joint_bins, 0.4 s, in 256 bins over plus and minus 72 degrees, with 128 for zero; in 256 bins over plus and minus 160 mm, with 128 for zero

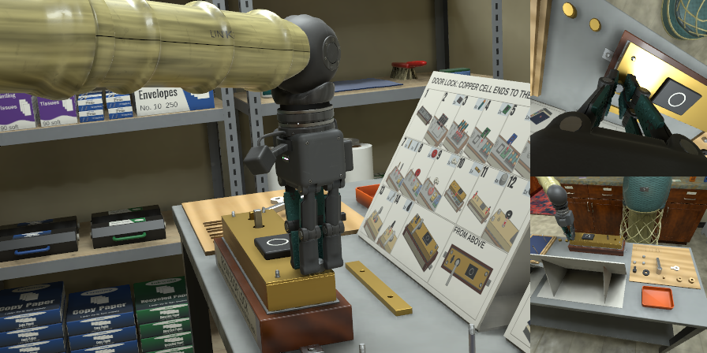R joints 107 67 69 113 -86 -83 -149, 662 -378 104, 0 0 -100, -25 97 0, 13. Torso joints 643. Camera 509 -1206 381, 12 97 -21, 99 -14 -8

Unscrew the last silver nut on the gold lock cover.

127 128 129 128 128 127 156 64 128
